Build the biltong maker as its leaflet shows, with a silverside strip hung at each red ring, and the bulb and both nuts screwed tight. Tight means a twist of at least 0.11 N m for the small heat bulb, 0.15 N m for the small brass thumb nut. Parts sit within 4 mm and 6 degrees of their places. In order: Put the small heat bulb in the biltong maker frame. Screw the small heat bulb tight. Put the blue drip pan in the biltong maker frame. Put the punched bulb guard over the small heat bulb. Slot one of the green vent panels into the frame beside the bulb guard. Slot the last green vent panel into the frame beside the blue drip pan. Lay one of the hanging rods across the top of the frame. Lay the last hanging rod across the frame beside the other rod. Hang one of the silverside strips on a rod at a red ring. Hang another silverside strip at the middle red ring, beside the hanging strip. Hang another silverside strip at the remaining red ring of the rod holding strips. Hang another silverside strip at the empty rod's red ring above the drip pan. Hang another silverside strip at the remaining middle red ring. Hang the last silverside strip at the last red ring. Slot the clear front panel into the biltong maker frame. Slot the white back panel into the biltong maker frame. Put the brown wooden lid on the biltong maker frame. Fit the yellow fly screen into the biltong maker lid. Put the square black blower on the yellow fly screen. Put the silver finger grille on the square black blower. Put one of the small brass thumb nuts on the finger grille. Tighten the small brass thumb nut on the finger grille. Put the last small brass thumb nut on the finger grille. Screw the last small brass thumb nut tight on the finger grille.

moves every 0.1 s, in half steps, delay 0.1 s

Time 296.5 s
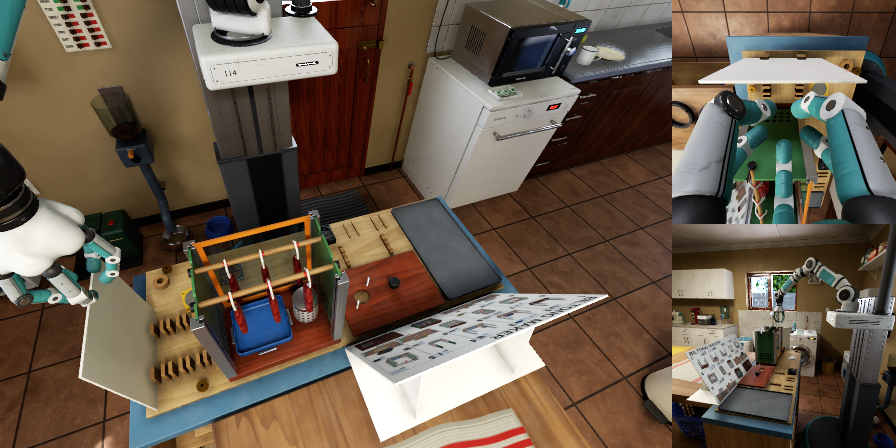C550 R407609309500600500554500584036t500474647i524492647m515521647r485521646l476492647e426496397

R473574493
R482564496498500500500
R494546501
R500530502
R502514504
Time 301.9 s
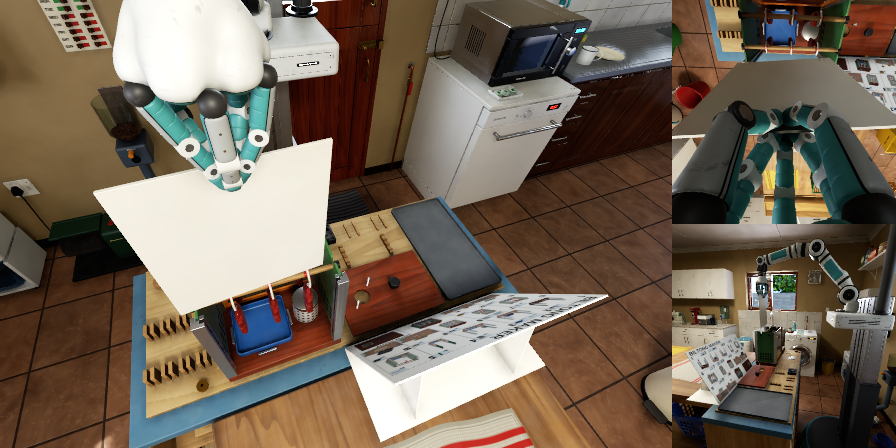C550 R473553309500600496584497446004t500486645i511493645m505505649r495508647l495498650e451481411

R514502498498512500500
hold
hold
Rt499522485i475522475l541507465
R498496504
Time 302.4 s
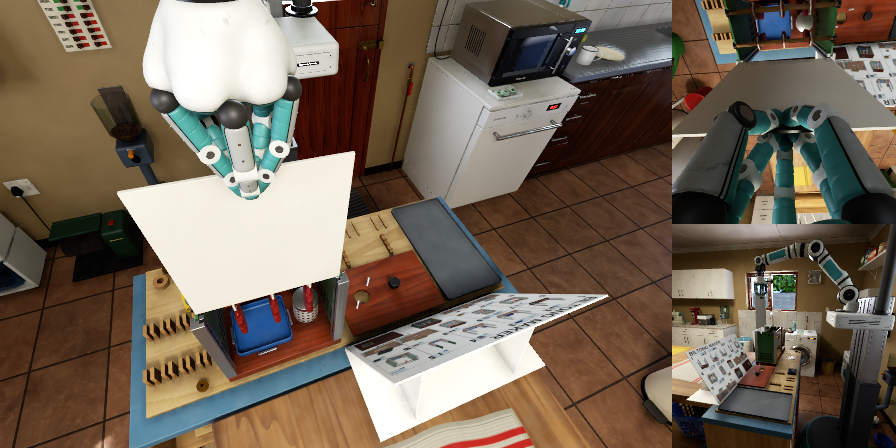C550 R476554308500600495579497439004t500486646i511493645m505505649r495508647l495498650e453482410

hold
hold
Ri475523476l541506466
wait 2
R496496502
R494498501
Rt499521486i475524476l542505466
hold
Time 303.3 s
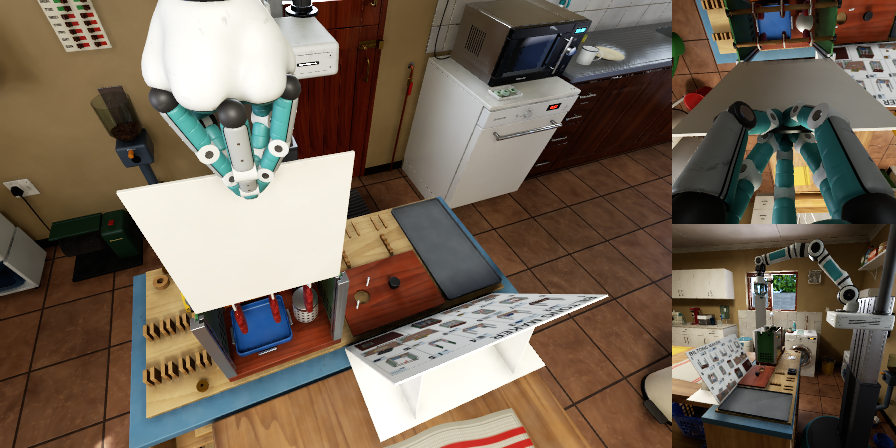C550 R476554308500600495580497440004t500486646i512494645m505505649r495508647l495498650e452482410

hold
R498498504498498498500t499521485i476525475
R496502502496494496500
hold
Rt499521486
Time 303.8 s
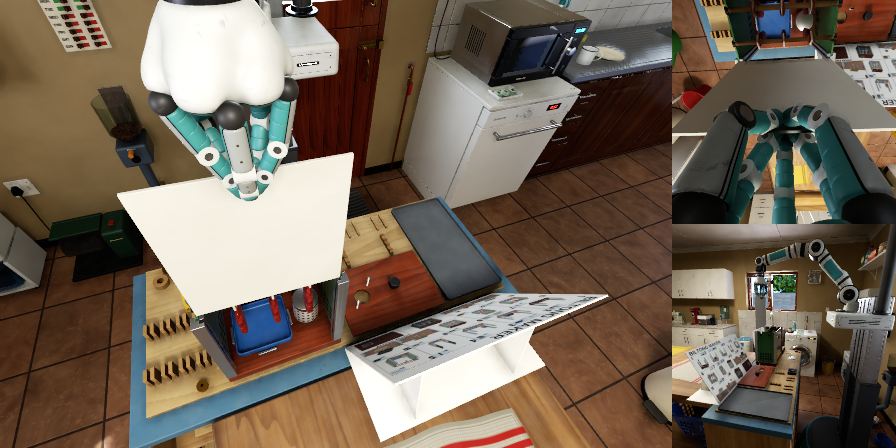C550 R475554308502600493581495441004t500486645i512494646m504505649r495508647l495498650e452481411

hold
hold
hold
R498498504500498500500
R498498504500496498500t499521486i476526475l542504465
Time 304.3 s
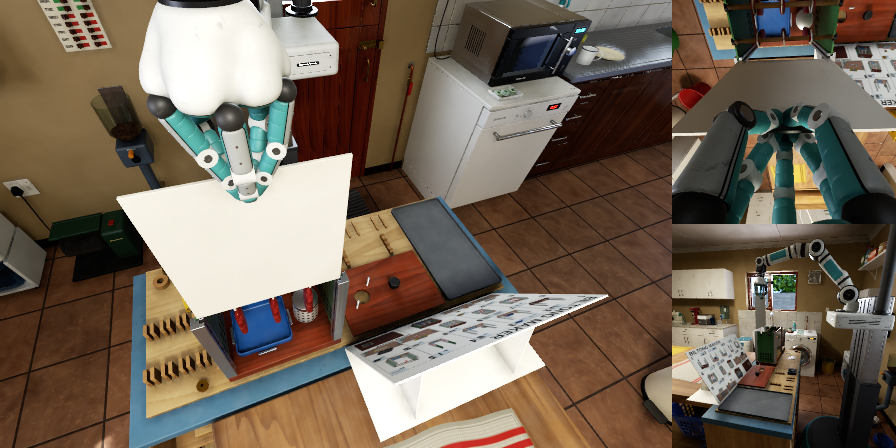C550 R475555308502600493581494442004t500486645i512494646m504505649r495508647l495498650e452481411

R498500504
R496504502
R498508502
R498510504
R498510504
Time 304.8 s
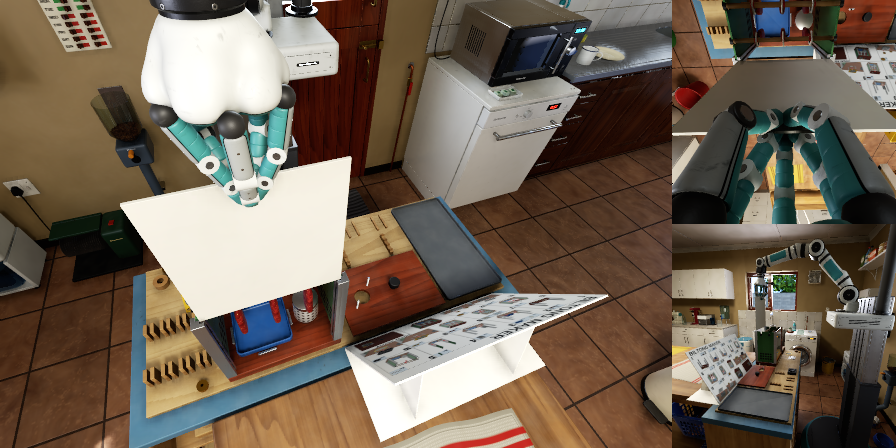C550 R475556308503600493582494443004t500486645i512494646m504505649r495508647l495498650e452481411

R498508504
R498508502
R498504502
hold
hold
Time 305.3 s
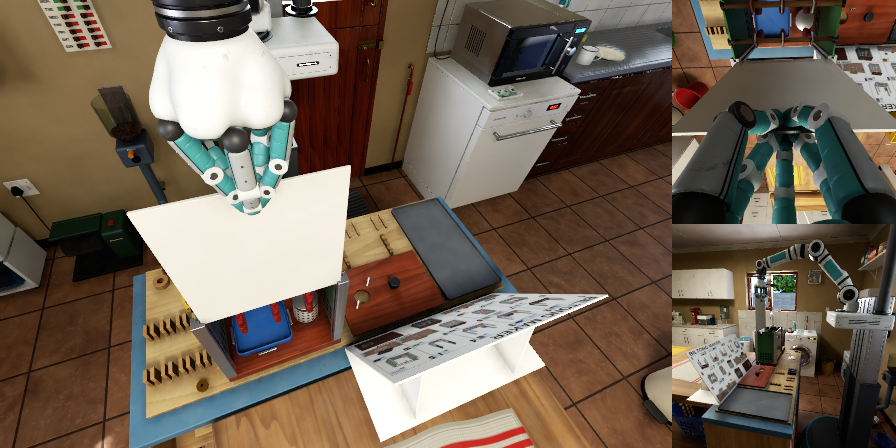C550 R475559308503600493582494443004t500486645i512494646m504505649r495508647l495498650e452481411

R498520504
R498546504
R498572502
R498586502
R498596502t499521486l543503464
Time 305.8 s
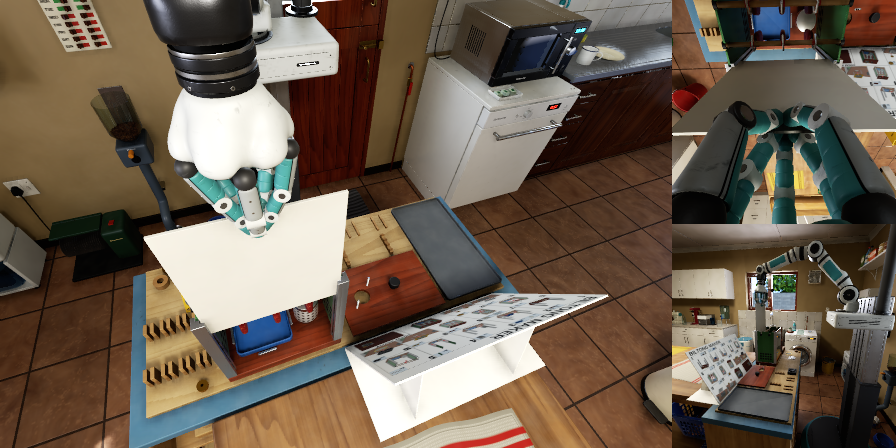C550 R475571308503600493582494443004t500486645i512494646m504505649r495508647l495498650e452483409

R498598504t499521486
R498598504t499521486
R498600504t499521486
R498600502t499521486
R500598504t499521486
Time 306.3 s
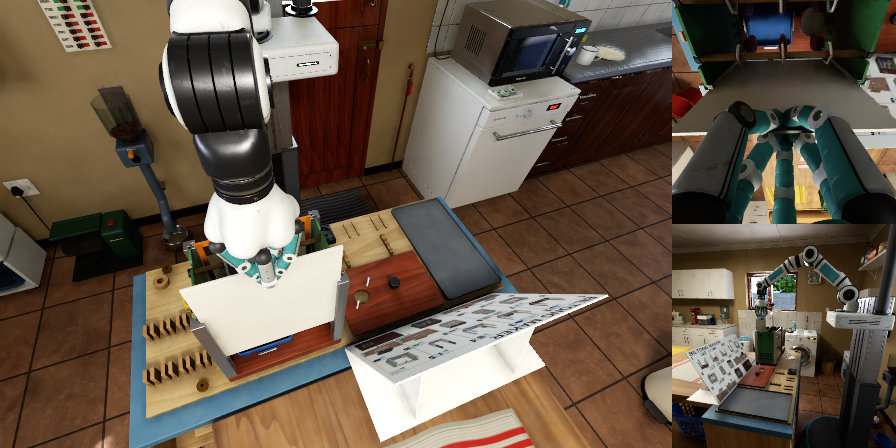C550 R475599308503600494582494443004t500486645i512494646m504505649r495508647l495498650e454489402

R500586504t499521486m477470469
R498572504t499521486
R498548502t499521486
R498530502t499521486
R498512504t499521486
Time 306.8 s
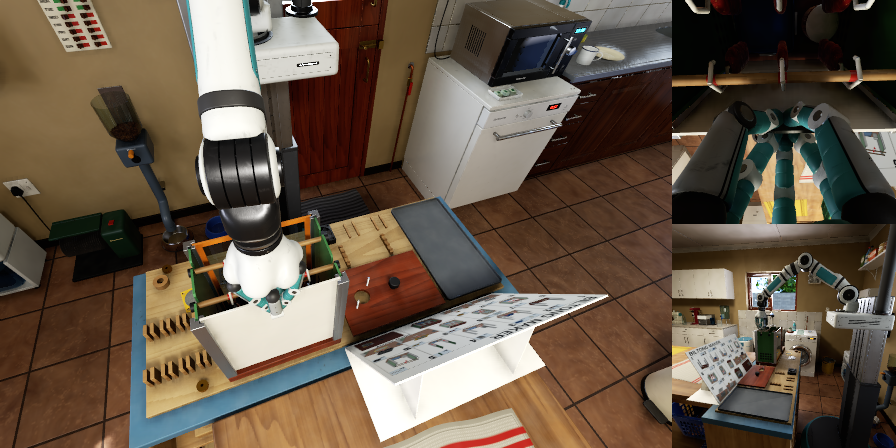C550 R476618308503600493582494443004t500486645i512494646m504505649r495508647l495498650e455498395

Rt499521486
Rt499521486
Rt499521486
R498500502t499516490i479520481m482476478r516476478l535503474
Rt500506497i493506495m493491494r506491494l513501493
R498500500t500499500i501500500m500500499r500500499l500500499
R498502498m501501499r500500499l499499499
R498500498t500500499i501501500r501499499l498499498
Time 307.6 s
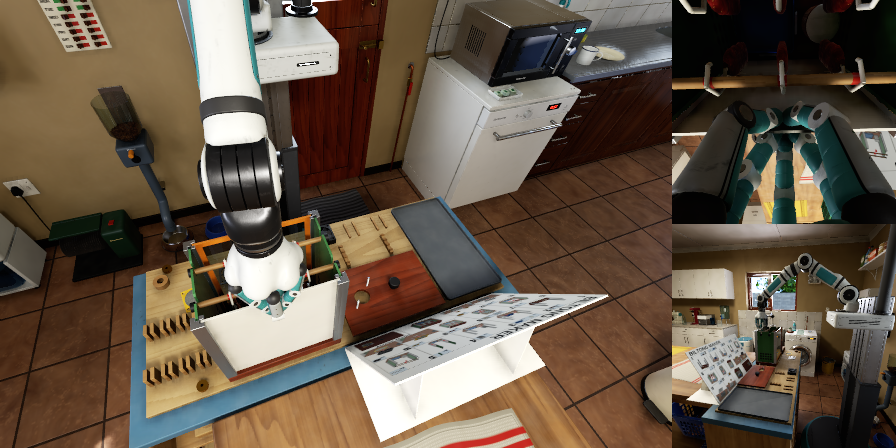C550 R476619308503600493582494443008t500485646i513493646m505506649r493510649l493499650e455499394

R498492498t500500499i501501500m501500499r501499499l499499498
R500480496t500498500i503501500m502502499r500500499l497498498
R500466496t500493500i507500500m505507498r497504499l492496498
R498456498t500489499i511500499m508511498r493508498l487496498
R498454500t500488499i513500499m508512499r493508499l486496499
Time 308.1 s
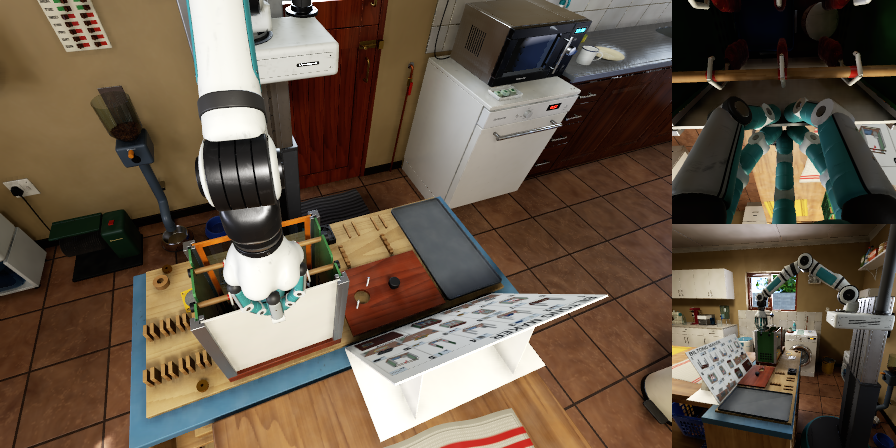C550 R476616307503600494582494443015t500480646i517492647m507509647r492512648l490496647e455498395

R498460504t500494500i507499500l490497500
R498474502t500500501i501500501m502504501l495498501
R498490502t500504501i497500501
R498498502t500504501
Rt500504500
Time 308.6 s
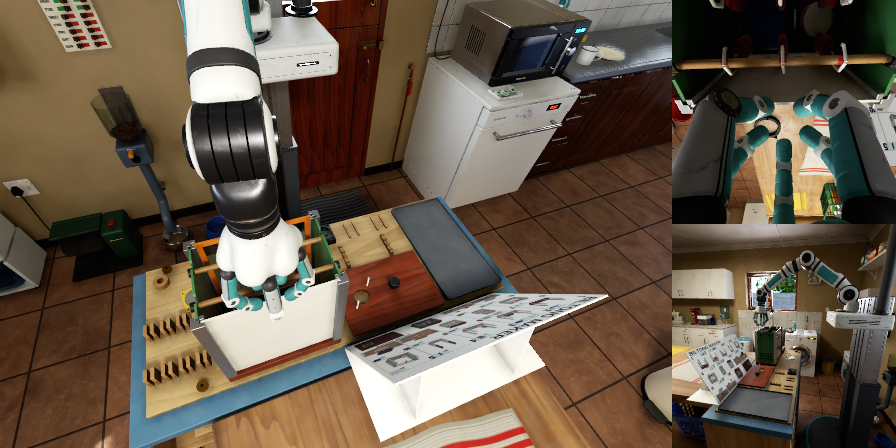C550 R476608307503600493582494443037t500472646i526492647m515520647r485520647l476492647e455495397

R503498506500498500500t500499500i502499500m502502500r498503500l497499500
R524494521t500494500i505498500m504505500r496505500l494498500
R548492538500496500500i506498500m504505500r496505500l494498500
R570490554500494502500i504499500
R581490563500494502500
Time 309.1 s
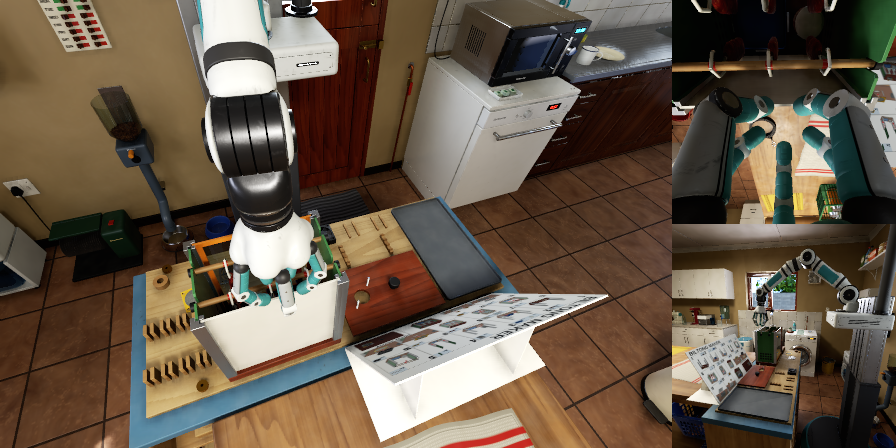C550 R481608310503600493583494445044t500469647i529490647m517524647r482524647l472491647e457493400

R587492566500492500500
R587498564502492500500
R584512562504490500500
R580528559504486502500
R574548555504484502500
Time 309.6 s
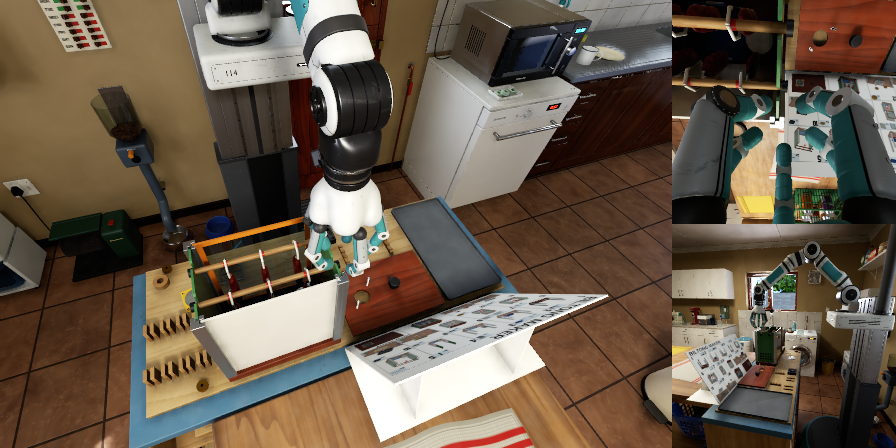C550 R504608327502600494587496451048t500468647i530490647m519526647r481526647l470490647e467488407

R569562550506484501500
R561572547506486501500
R555578544504488500500
R551582544502490500500
R548586542502494498500
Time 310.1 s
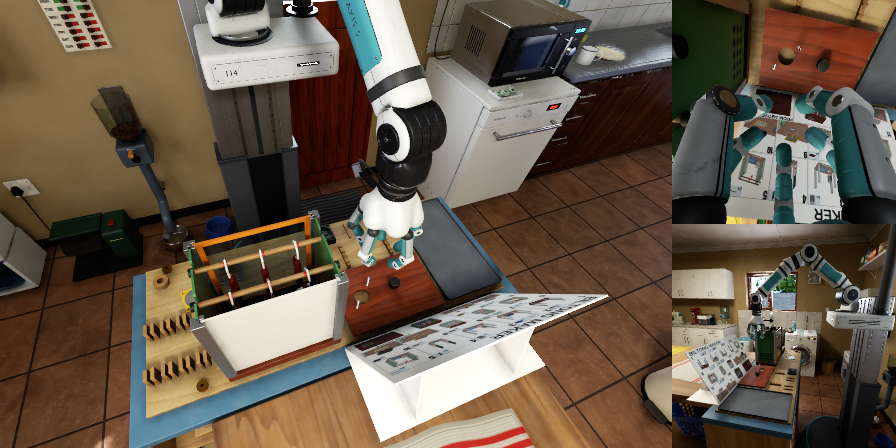C550 R523625340500600499593500463048t500468647i530490647m519526647r481526647l470490647e479497406

R544586541502496498500
R540586539
R536576534500498498500
R531564530
R522546523500498500500
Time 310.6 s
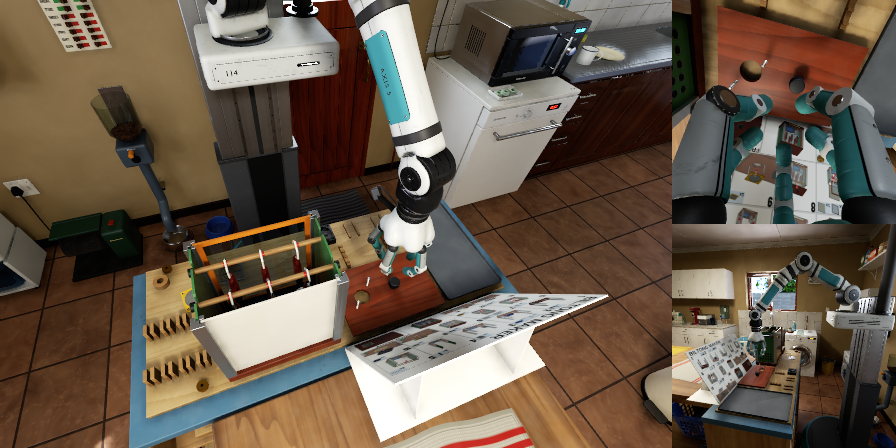C550 R535648350500600500594500466048t500468647i530490647m519526647r481526647l470490647e490510403

R512532515
R505514507
hold
hold
hold
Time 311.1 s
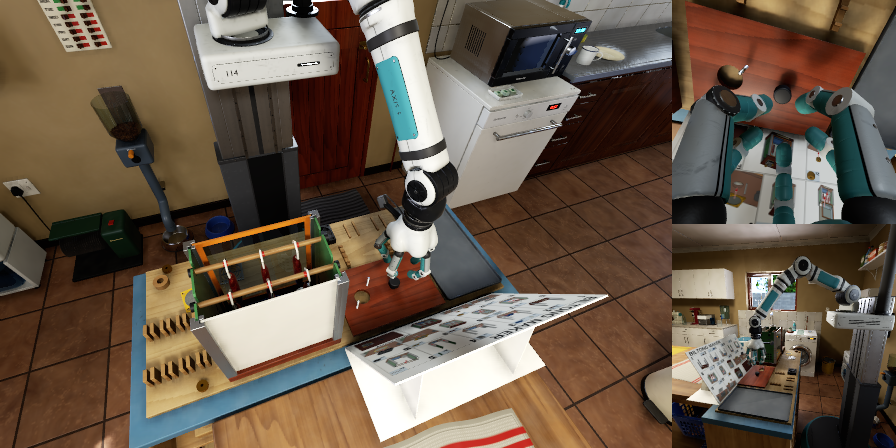C550 R539656353500600501594500467048t500468647i530490647m519526647r481526647l470490647e494516403

R496540502
R496580502498500500500
R496592502
R498576502
R496556502
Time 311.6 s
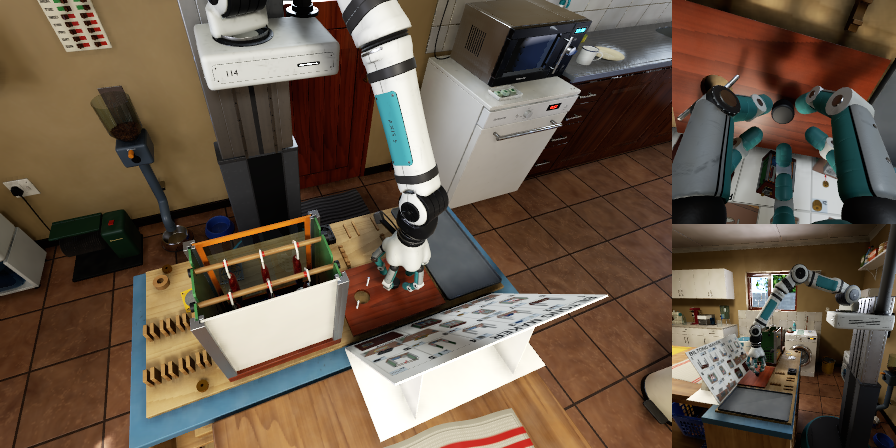C550 R539671353500600500594500467048t500468647i530490647m519526647r481526647l470490647e497526400

R496536502
R498516502
hold
R498498502
hold
Rt500502500i498501500m499498500r502498500l502501500
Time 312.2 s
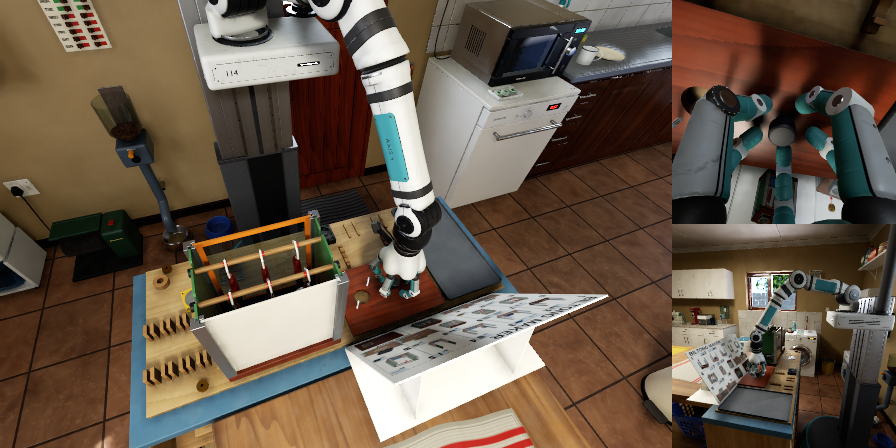C550 R539678354500600500594500467048t500468647i530490647m519526647r481526647l470490647e498533399

Rt500505500i495502500m497496500r503496500l505502500
Rt500505500m497496500r503496500
Rt500505500i495502500m497495500r503495500l505502500
Rt500505500i495502500m497495500r503495500l505502500
Rt500505500i495501500m497495500r504495500l505502500
Rt500505500i495501500m496495500r504495500l505502500
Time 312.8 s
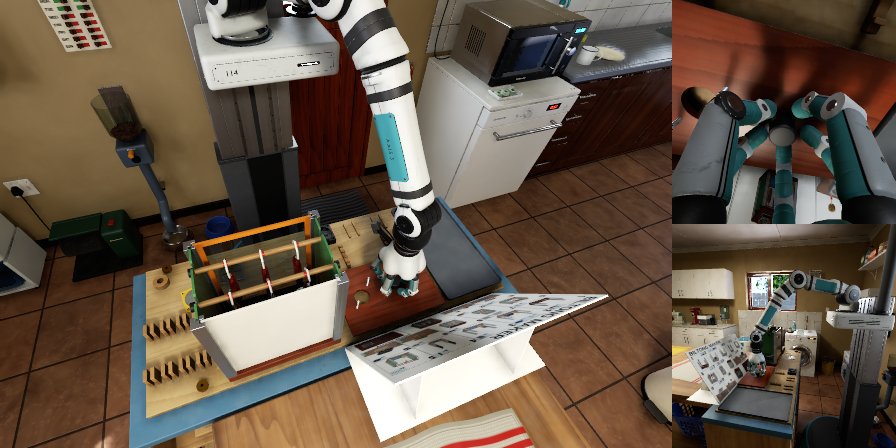C550 R539678354500600500594500467034t500475647i524492647m515520647r485520647l476492647e498533399

Rt500505500i495501500m496495500r504495500l506502500
Rt500505500i495502500m496495500r501499500l501500500
Rt500500499i494502500m499499499r500500499l500500499
Rt500502499i498501499m497497498r502497498l503501498
Rt500511494i487504492m490486491r511485491l517505491
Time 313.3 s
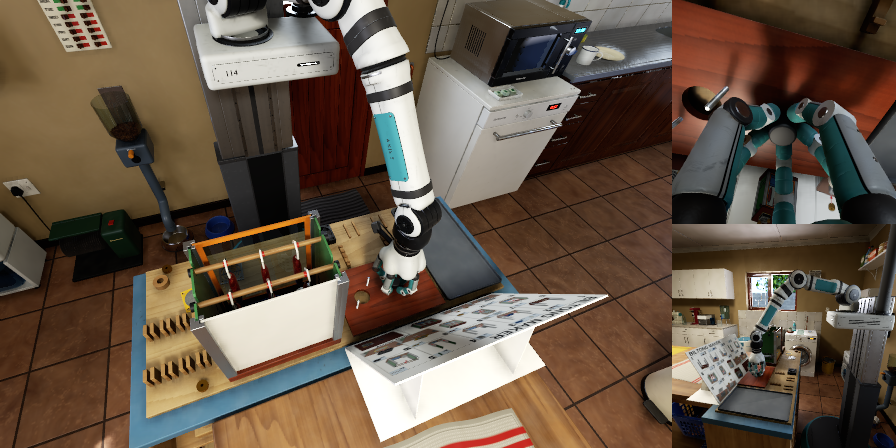C550 R539678354500600500594500467026t500480647i518494648m512516648r487518648l478493647e498533399

Rt500519490i478507485m484478484r517477484l527509484
Rt500520489i476508484m483477482r518476482l528509483
R498494502i476508484
R498480502i475508483m482477481l527510482
R498460500t500520489r517475481l528510482
R496430504t500522487i472509480m480475478r519473478l531510479
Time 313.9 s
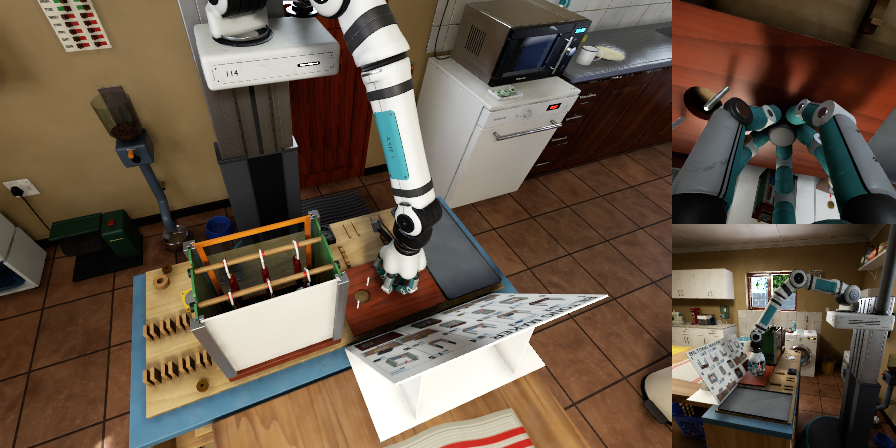C550 R539676354500600500594500467022t500482646i516495646m511514647r489516647l481494647e498532399

R491404507t500524484i469510476m478473474r521470474l534511475
R491390511t500525484m478472474l535512474
R489386511502500502500
R489384511
R491384511
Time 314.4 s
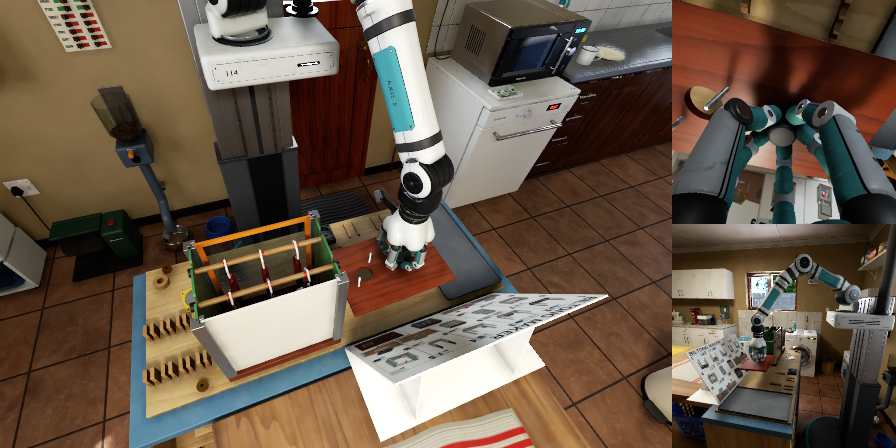C550 R537651356500600500594500467021t500482646i516495646m511514647r489516647l481494647e493512404

R490384513
R489382513500500502500
R489382513
R485384510502500502500
R471392507
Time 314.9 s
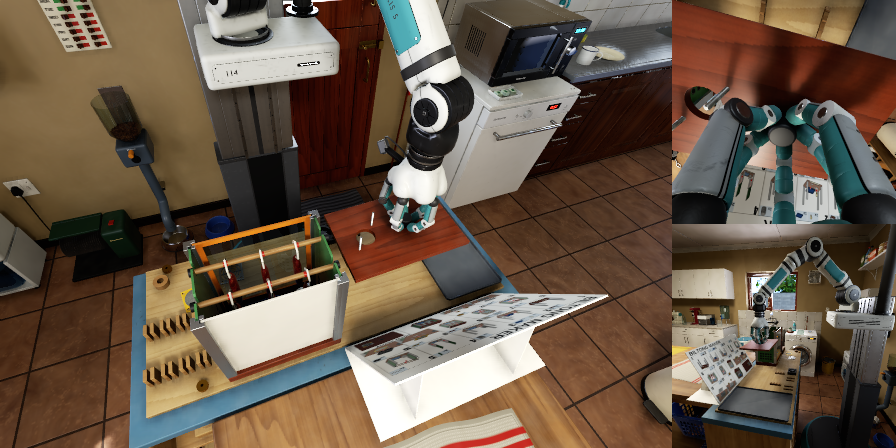C550 R534617359499600500594501467021t500482646i516495646m511514647r489516647l481494647e482489417

R450402500m477473474
R422426491500500502500
R401450483
R390472480
R390482480
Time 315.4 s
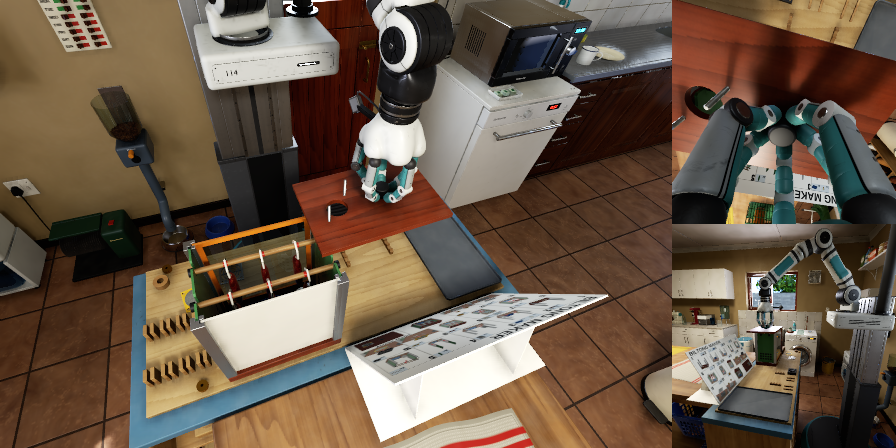C550 R517601357499600500594501467021t500482646i516495646m511514647r489516647l481494647e471479423

R401486487
R416486493498500502500
R438486497
R458490499
R478494500
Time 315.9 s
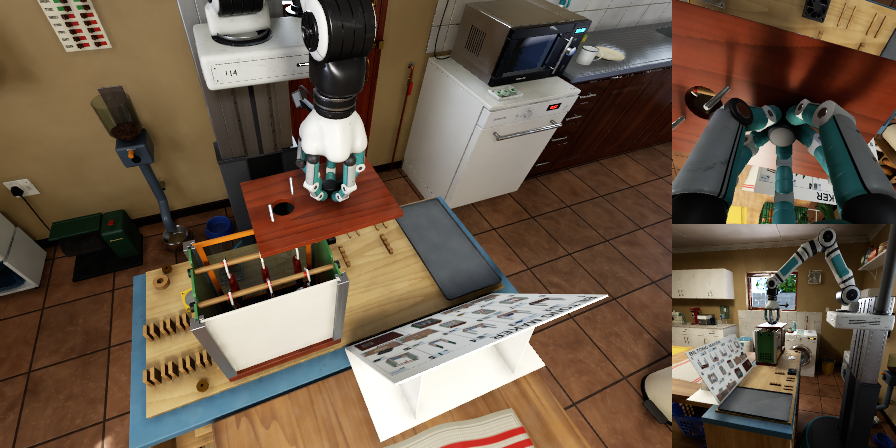C550 R495598354498600499594501467021t500482646i516495646m511514647r489516647l481494647e460474426

R490496499
hold
hold
hold
R469502468i469509476m476474474r520469474
R441510433498500502500
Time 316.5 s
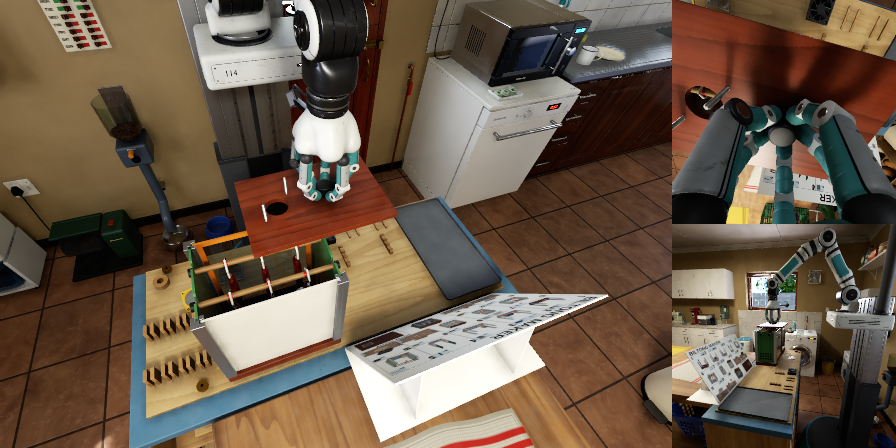C550 R493598353498600499594502467021t500482646i516495646m511514647r489516647l481494647e459473426

R427516413
R429516416498502502500
R436514426
R448514442496500502500
R468520466
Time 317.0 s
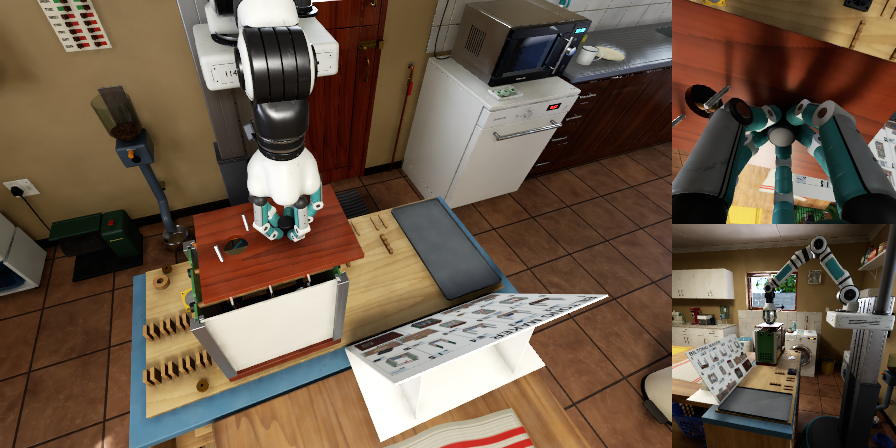C550 R476603332497600499594502466021t500482646i516495646m510514647r488516647l481494647e455481412

R485524488498500502500l535513473
R496516500
hold
hold
hold
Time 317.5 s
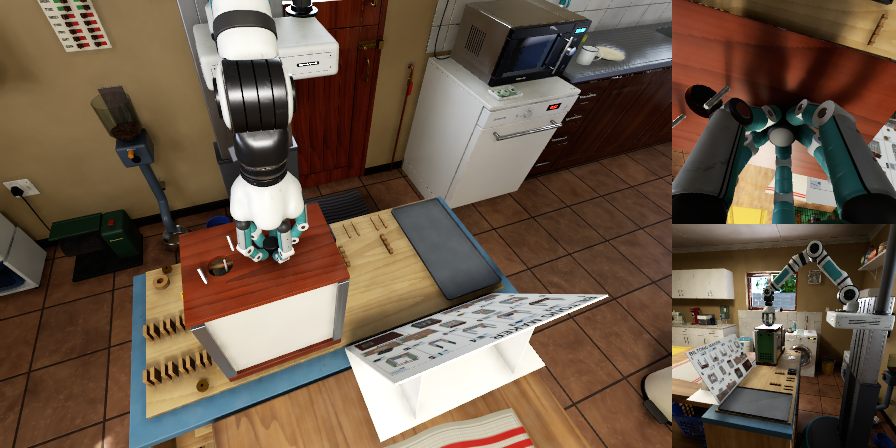C550 R473607328496600497594503466021t500482646i516495646m510514647r488516647l481494647e455483409

hold
R498498502t499525483i470508477r521470474
R498500502
R498504502
R498506502
R498508502
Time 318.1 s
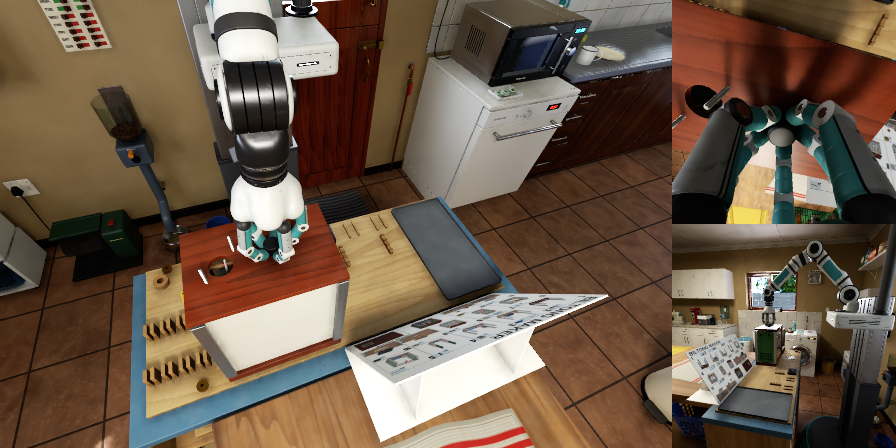C550 R473608328496600497594503466021t500482646i516495646m510514647r488516647l481494647e455484409

R498508502
R498506502
hold
R498496502
hold
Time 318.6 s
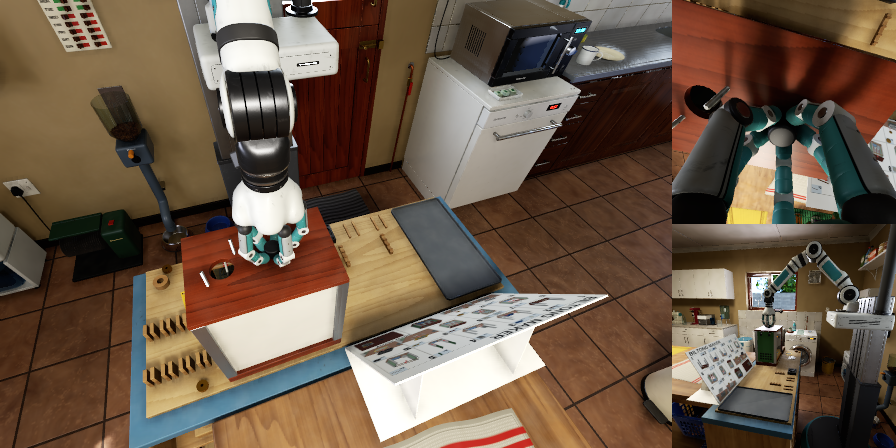C550 R473610328496600497594503466021t500482646i516495646m510514647r488516647l481494647e455484408

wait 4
R498498502t499517490i479505487m484482485r515479485l525510484
Rt500504498i495501497m496495497r504495497l506503497
Rt500499500i501500500m500501500r499500500l499500500
hold
Rm500500499r500500499
Rt500500499i500500499m500500499r500500499l500500499
Rt500497499i503499499m502502499r498502499l497499499
Rt500492499i508497499m505507499r496505499l494498499
Rt500489500i512496501m507510500r495508500l491497500
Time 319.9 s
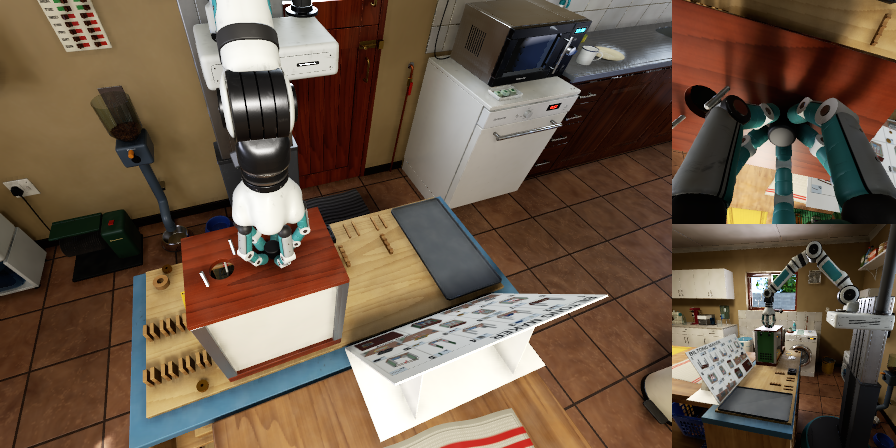C550 R473610328496600497594503466027t500479646i519494646m512517647r486518647l478493647e455484408

Rt500493500i509497501m505507500r496506500l494498500
Rt500497501r498503500
hold
R498496504
R498486504
